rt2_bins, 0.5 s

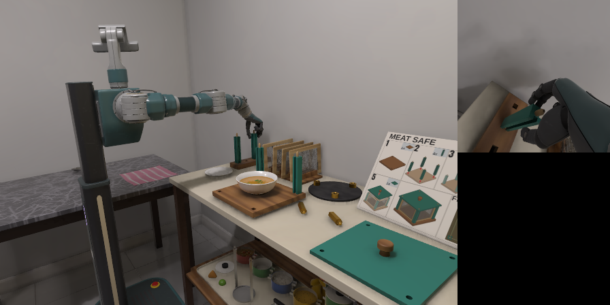R 770 38 163, -1 0 -100, 100 -1 -1, 42, tips 15 18 125, 24 75 125, 6 75 126, -10 40 66, -21 39 59. Base. Camera -255 -1238 476, 54 81 -24, 82 -56 -5

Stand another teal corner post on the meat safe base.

0 128 128 128 128 128 128 187 129 136 128 128 123 128 128 120 128 128 128 128 128 128 128 128 128 128
